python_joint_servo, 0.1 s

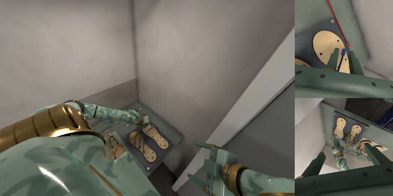R joints 75 32 -90 134 71 -68 7, 310 37 306, 18 63 -76, -83 -32 -46, 100. L joints 5 64 -40 104 37 -37 -74, 413 375 84, 59 -11 -80, 55 -66 50, 26. Torso joints 463. Base. Head 46 39. Camera 91 62 708, 54 56 -63, 72 -70 0
right.servo_j([1.310, 0.554, -1.575, 2.335, 1.234, -1.187, 0.119])
right.gripper.move(0.100)
left.servo_j([0.080, 1.123, -0.692, 1.817, 0.648, -0.654, -1.299])
left.gripper.move(0.026)
torso.move(0.463)
base.move(0.000, 0.000, 0.000)
head.move(0.799, 0.682)

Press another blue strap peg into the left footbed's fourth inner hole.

right.servo_j([1.309, 0.554, -1.575, 2.335, 1.234, -1.187, 0.118])
left.servo_j([0.077, 1.118, -0.690, 1.816, 0.639, -0.657, -1.294])
